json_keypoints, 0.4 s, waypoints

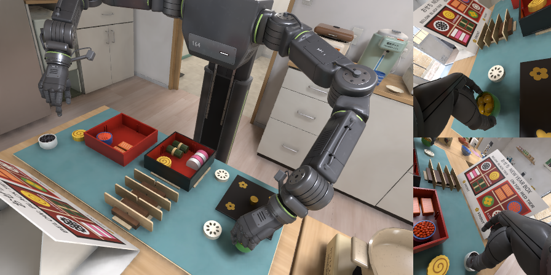R 561 -229 872, 0 0 -100, 82 57 0, 37, tips 12 5 105, 12 73 105, 5 37 62, -8 34 55, -18 33 50. L 560 386 769, -6 6 -100, -71 70 8, 29, tips 12 -11 105, 12 -68 106, 5 -37 59, -8 -35 52, -18 -34 47. Base. Camera 927 381 1281, -75 -31 -59, -48 86 17
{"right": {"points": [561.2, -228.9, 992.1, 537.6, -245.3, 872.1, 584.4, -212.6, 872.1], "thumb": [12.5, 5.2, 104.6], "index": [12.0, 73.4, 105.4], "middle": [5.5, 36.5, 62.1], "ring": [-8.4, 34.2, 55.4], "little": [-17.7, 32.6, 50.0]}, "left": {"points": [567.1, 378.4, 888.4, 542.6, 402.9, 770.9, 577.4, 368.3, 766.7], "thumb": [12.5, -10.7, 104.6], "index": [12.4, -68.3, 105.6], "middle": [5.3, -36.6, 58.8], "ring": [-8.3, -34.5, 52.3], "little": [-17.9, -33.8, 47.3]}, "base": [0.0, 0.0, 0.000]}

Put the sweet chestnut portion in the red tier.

{"right": {"points": [561.0, -229.2, 992.2, 537.3, -245.6, 872.2, 584.3, -212.8, 872.2], "thumb": [12.5, 5.3, 104.6], "index": [12.1, 72.7, 105.4], "middle": [5.5, 36.6, 61.5], "ring": [-8.5, 34.2, 55.5], "little": [-17.4, 32.6, 50.1]}, "left": {"points": [517.5, 219.2, 956.5, 498.3, 238.5, 838.4, 522.5, 214.6, 835.5], "thumb": [12.5, -14.6, 104.5], "index": [12.7, -64.6, 105.5], "middle": [5.3, -36.6, 58.4], "ring": [-8.4, -34.9, 52.0], "little": [-17.7, -33.9, 47.4]}}
